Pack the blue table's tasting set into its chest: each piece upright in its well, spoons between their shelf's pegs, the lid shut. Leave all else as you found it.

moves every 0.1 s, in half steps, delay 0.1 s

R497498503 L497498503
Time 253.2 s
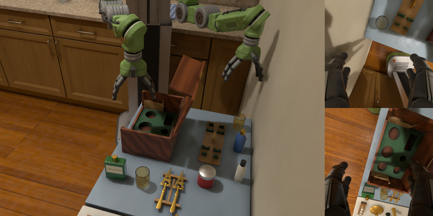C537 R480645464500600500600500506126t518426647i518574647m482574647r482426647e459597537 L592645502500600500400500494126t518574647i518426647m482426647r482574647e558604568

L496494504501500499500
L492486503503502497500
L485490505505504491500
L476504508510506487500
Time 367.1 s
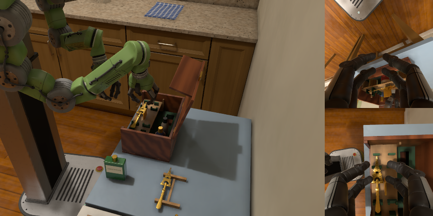C537 R489659478509595531597499474035t518474647i518525647m482523646r482477646e417639451 L451670496523594473576501566013t518515646i518486646m482486646r482514646e385633565

R524478426493492499500
R526492412493490499500
R523500403494494497500m500501500
R517502398
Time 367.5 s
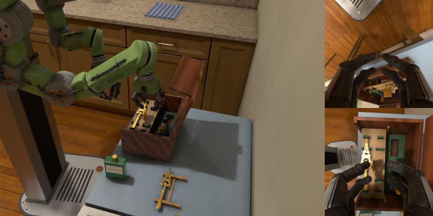C537 R495655461508596527598498480035t518474647i518525647m482525646r482475646e421630448 L451670496523593473575501566013t518515646i518486646m482486646r482514646e385633565

R510502396500502497500
R502500397501504496500
R496502397504508496500
R497506398507510496500
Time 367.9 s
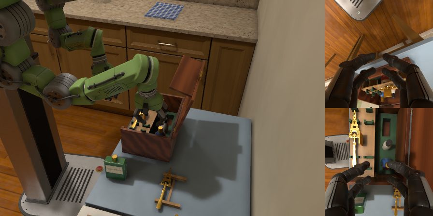C537 R497655439510595529598496478035t518474647i518525647m482525647r482475646e423627441 L451670496523594473576501566013t518515646i518486646m482486646r482514646e385633566

R509516406506510497500
R522528413504508498500
R538542428504504501500
R549550442503502503500
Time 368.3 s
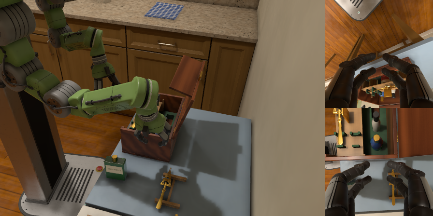C537 R501660419513593533596496472035t518474647i518525647m482525647r482475646e427628431 L451670496523593473575501566013t518515646i518486646m482486646r482514646e385633566

R550552456500500503500
R542550468500500503500
R531544479
R519538488499500499500
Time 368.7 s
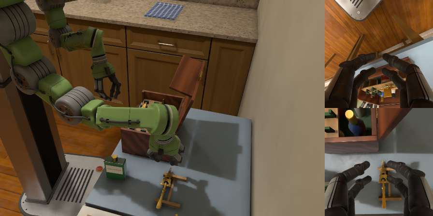C537 R511672410509593535596501472035t518474647i518525647m482525647r482475646e438629424 L451670495523594473575501566013t518515646i518486646m482486646r482514646e385633566

R510526495
R504516498499500499500
R501508501
hold
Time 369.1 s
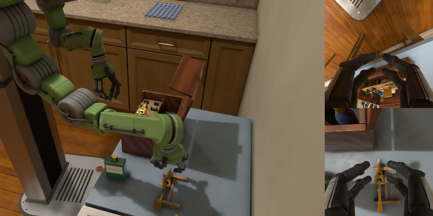C537 R513677408509593535596500473035t518474647i518525647m482525647r482475646e440629422 L451670495523594473576501566013t518515646i518486646m482486646r482514646e385633566

R499500501
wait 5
R497498503
hold
hold
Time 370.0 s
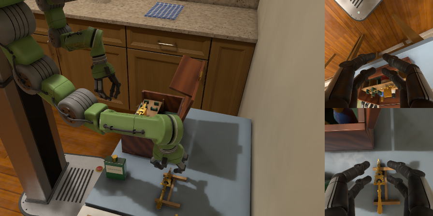C537 R513678408510593535596500473035t518474647i518525647m482525647r482475646e440630422 L451670495523594473575501566013t518515646i518486646m482486646r482514646e385633566

R499498501
hold
R499500501t500503500i500498500m500498500r500502500
R499512501t500505499i500493499m500494499r500506499
R499528501t500502500i500498500m500498500r500502500
R499538501t500505498i500493498m500493498r500507498
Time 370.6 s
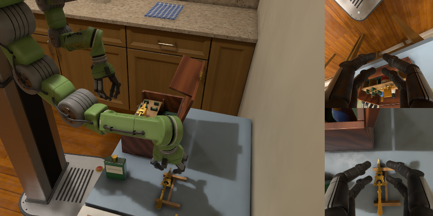C537 R513680408510593535596500473028t518477646i518522646m482522646r482478646e440630423 L451670495523594473575501566013t518515646i518486646m482486646r482514646e385633566

R499540501t500499501i500502501m500501501r500498501
R499532501
R499522501t500498501
R497510500m500502500
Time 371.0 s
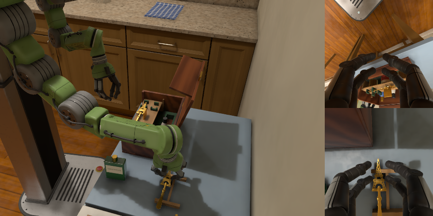C537 R514688408510593535596500473029t518477647i518522647m482522647r482478647e439632423 L451670495523594473575501566013t518515646i518486646m482486646r482514646e385633566

hold
hold
hold
Rm500489499r500510499
Rm500485495r500515495
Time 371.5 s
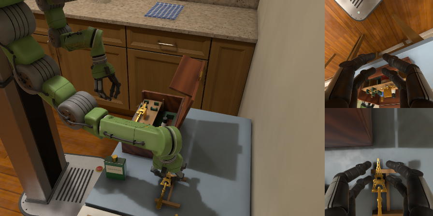C537 R513688408510593535596500473029t518477647i518523647m482523647r482477647e439633423 L451670495523594473576501566013t518515646i518486646m482486646r482514646e385633566

Rm500485495r500515495
Rm500485494r500515494
Rm500486493r500515493
hold
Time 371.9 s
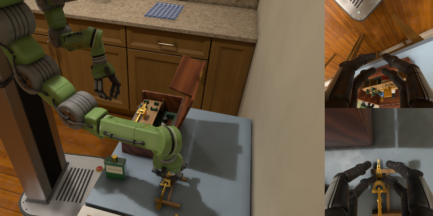C537 R513688408510593535596500473029t518477647i518523647m482513644r482487644e439633423 L451670495523594473576501566013t518515646i518486646m482486646r482514646e385633566

hold
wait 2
R499486501
R497470503501498501500
R496450502
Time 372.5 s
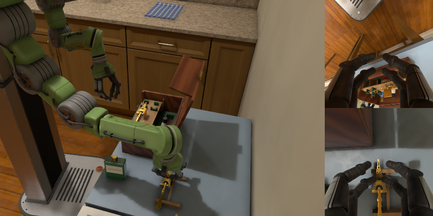C537 R513687408510593535596500473029t518477647i518523647m482513644r482487644e439633423 L451670495523594473575501566013t518515646i518486646m482486646r482514646e385633566

R496436502506498503500
R493426502511498505500
R490422502514496508500
R485432505516494509500
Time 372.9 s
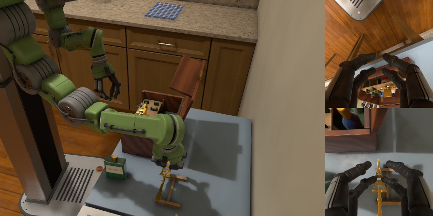C537 R512673409507591540597504474030t518477647i518523647m482513644r482487644e441628421 L451670496523594473576501566013t518515646i518486646m482486646r482514646e385633566

R481442512516494507500
R468446528510494501500
R457448542501496493500
R455460554494498489500
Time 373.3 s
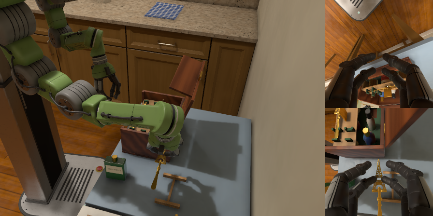C537 R507660413503588547597508479030t518477647i518523647m482513644r482487644e440620420 L451670495523594473576501566013t518515646i518486646m482486646r482514646e385633566

R459472560490498488500
R468482577488498489500
R478488593490500493500e449512557 Le500502500
R486494602493502496500e460510553
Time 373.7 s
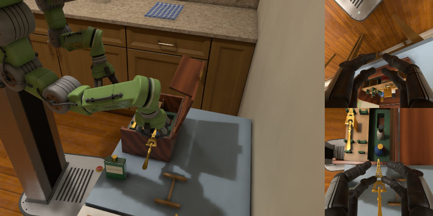C537 R499655427512591540598497479030t518477647i518523647m482513644r482487644e428624431 L451670496523594473576501566013t518515646i518486646m482486646r482514646e385633566

R493498606496502499500
R497502608497502503500
R501504609499502504500
R503508607500502506500
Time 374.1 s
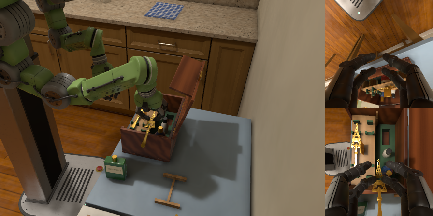C537 R498655450512593536597496477030t518477647i518523647m482513644r482487644e421628441 L451670496523594473575501566013t518515646i518486646m482486646r482514646e385634565

R503512602502502504500
R502516590500502503500
R502520576500502503500
R500524558500502503500
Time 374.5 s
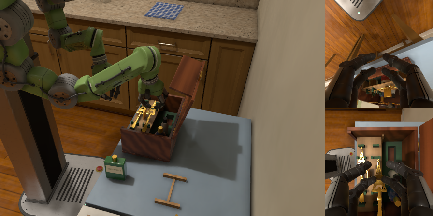C537 R499658471510593535597499475030t518477647i518523647m482513644r482487644e423632448 L451670496523594473575501566013t518515646i518486646m482486646r482514646e385634565

R501526540
R499522521
R499514507
R497508500
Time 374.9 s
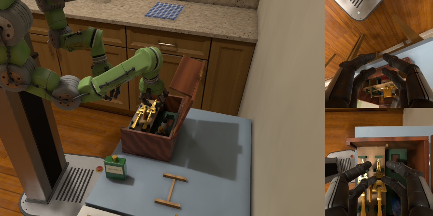C537 R499663478509593535597500475030t518477647i518523647m482513644r482487644e423636451 L451670496523594473576501566013t518515646i518486646m482486646r482514646e385634565

R497504500
hold
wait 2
R497500500
R499506501496502502500
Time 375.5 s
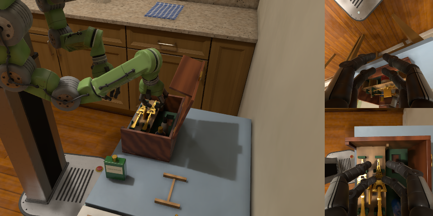C537 R499664479509593535597500475030t518477647i518523647m482513644r482487644e423637451 L451670496523594473575501566013t518515646i518486646m482486646r482514646e385634565

R499508501492502500500
R499508501492500500500
R497508503492500500500
R497508503493500502500
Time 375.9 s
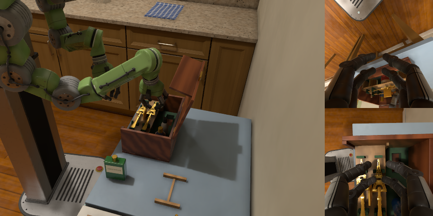C537 R499666479509595531597499474030t518477647i518523647m482513644r482487644e423637452 L451670496523594473575501566013t518515646i518486646m482486646r482514646e385634565

R499508501494500500500
R499508501494500500500
R499504501
R499500501497500500500
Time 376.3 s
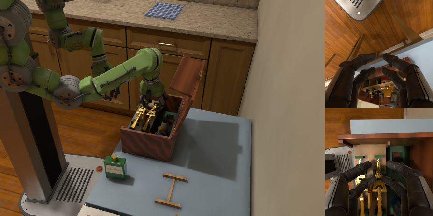C537 R499668479508596526597499474030t518477647i518523647m482513644r482487644e423637453 L451670496523594473575501566013t518515646i518486646m482486646r482514646e385634565

hold
R499500499
hold
hold
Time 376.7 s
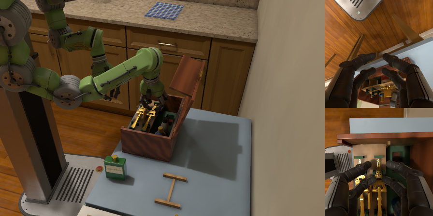C537 R499669479508597525597499474030t518477647i518523647m482513644r482487644e423637453 L451670496523594473575501566013t518515646i518486646m482486646r482514646e385634565

Rm500489495r500512495 Lt500503500i500497500m500496500r500503500
R497498500m500496498r500505498 Lt500508500i500491500m500491500r500509500
Rm500501500r500499500 Lt500510500i500490500m500489500r500511500
R500496500t500498500i500502500
R499486499t500497500i500503500m500502500r500497500
R497472494t500496500i500504500m500505501r500495501 Li500498500
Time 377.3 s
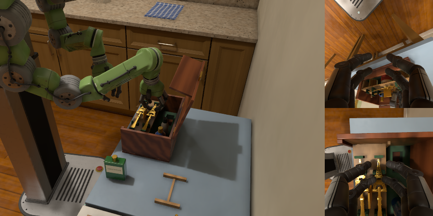C537 R499668479508597525597499474030t518477647i518523647m482513644r482487644e423637453 L451670496523594473575501566031t518524646i518477646m482477646r482523646e385634565

R497458483500500497500t500499500i500502500m500508501r500491501
R498448470498500496500m500509502r500492502
R497444448496500496500i500499500m500507502r500493502
R498448426494500494500m500505502r500496501
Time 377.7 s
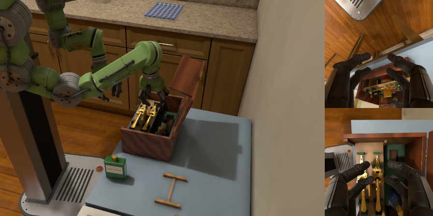C537 R499660476510596524596496474036t518474647i518526647m482520645r482479645e424633452 L451670496523594473576501566034t518525646i518475647m482475646r482525646e385634565

R498460410494500492500m500503501
R496470402493498490500r500498500
R494476398493500490500r500499500
R492478398491500492500
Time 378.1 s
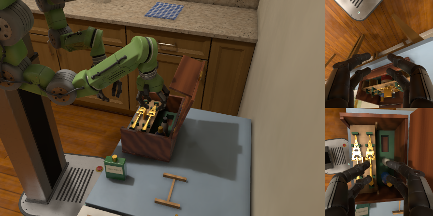C537 R499651457516597521596489475035t518475647i518525647m482525647r482475646e422628447 L451670496523594473576501566034t518525646i518475647m482475646r482525646e385634565

R489480398490502493500
R486482399490502493500 L499498499
R480484399489504495500 L500490489501502501500
R475484402487504496500 L502482477504506501500
